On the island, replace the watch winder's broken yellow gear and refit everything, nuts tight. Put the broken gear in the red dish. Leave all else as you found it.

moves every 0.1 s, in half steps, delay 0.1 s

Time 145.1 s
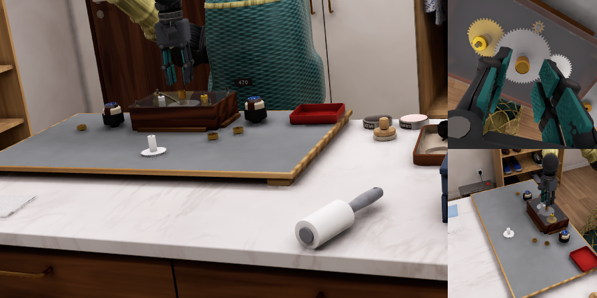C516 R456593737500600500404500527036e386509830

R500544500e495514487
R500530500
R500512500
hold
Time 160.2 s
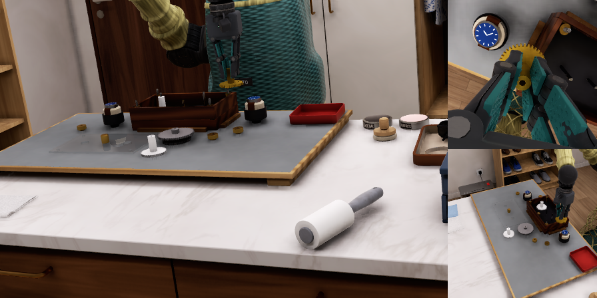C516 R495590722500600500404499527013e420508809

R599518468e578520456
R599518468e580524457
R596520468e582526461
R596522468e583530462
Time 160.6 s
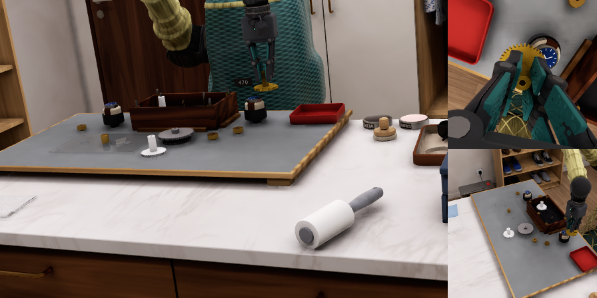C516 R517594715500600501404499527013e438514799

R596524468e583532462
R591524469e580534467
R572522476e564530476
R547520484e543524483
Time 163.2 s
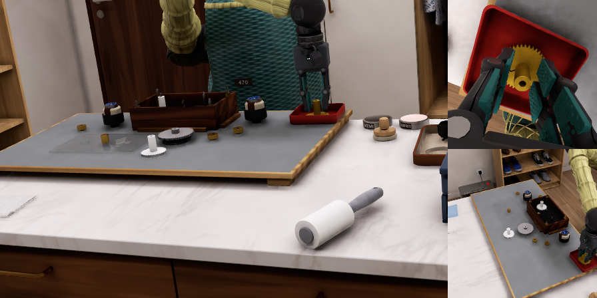C516 R541613705500600500404500527030e458528788

R498456499500500500506
R488452497
R471462493
R440472481e459494504
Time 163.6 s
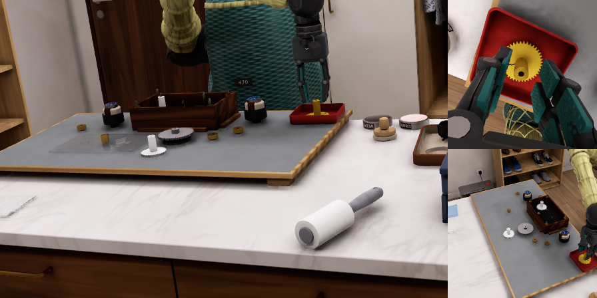C516 R539605705500600500404500527036e457524790

R413480475e441498501
R396488471e433500503
R395492470e435502504
R395496470e437506504
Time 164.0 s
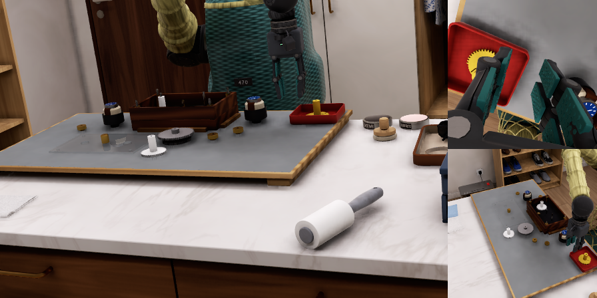C516 R520601699501600500404501527036e443524791

R393498469e440508503
R393500469e443510502
R396500468e447512503
R396500468e450514503
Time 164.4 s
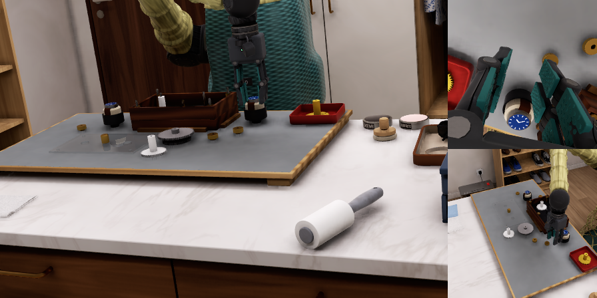C516 R497601692501600500404501527036e430526791

R393498469e450516503
R393500469e453518502
R393502469e457520500
R396504468e461520500
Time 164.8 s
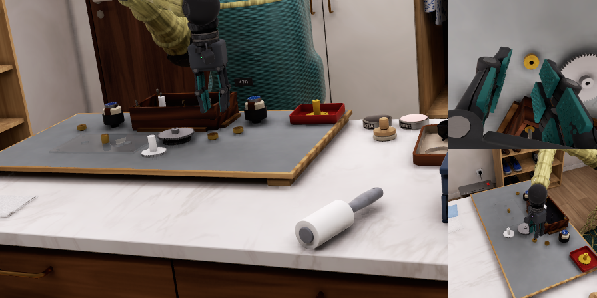C516 R473601684501600500404501526036e419531792

R396502468e465522498
R395504470e466526496
R399504471e472526495
R419502477e479522495
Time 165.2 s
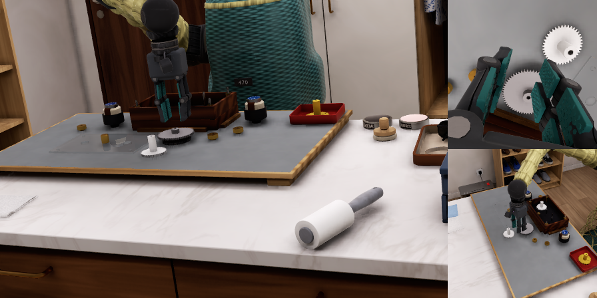C516 R450602677501600500404501527036e411536791

R445502485e486516495
R474502492e494508498
R492498497
R502498501501500503500
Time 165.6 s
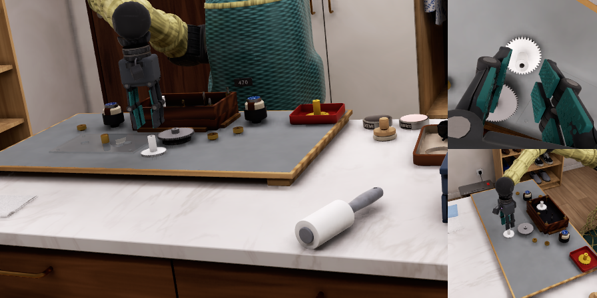C516 R439602674501600500404501527036e409539790

R502500501
hold
R503512499
R504522501
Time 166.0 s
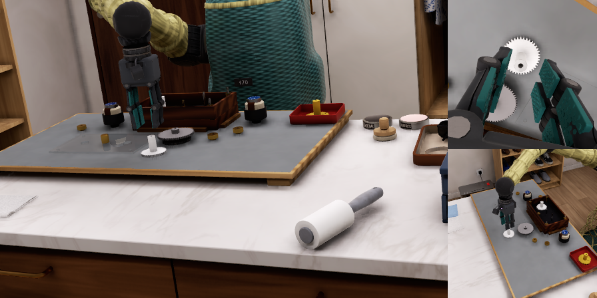C516 R439602674500600500404500527036e410539790

R503536499
R501540498
R500538500
R502528501
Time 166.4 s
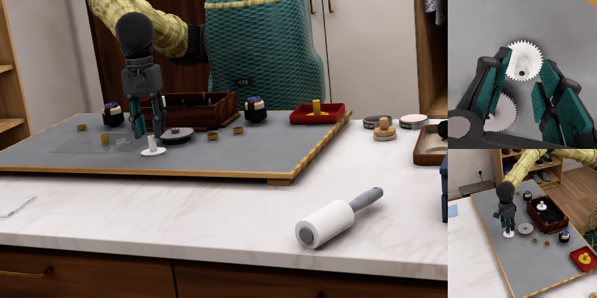C516 R440610674500600500404500527036e409541789

R502516501
R500506500e493506500
hold
hold
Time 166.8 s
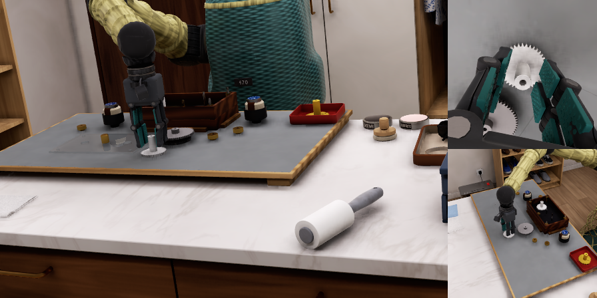C516 R440614674500600500404500527036e408542789

hold
R502498501500500500464
hold
R500500500
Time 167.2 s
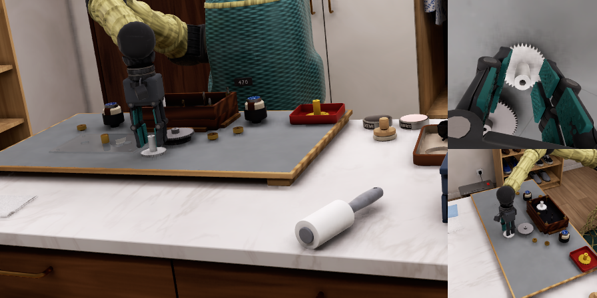C516 R440613674500600500404500527020e408542789

hold
hold
hold
hold
hold
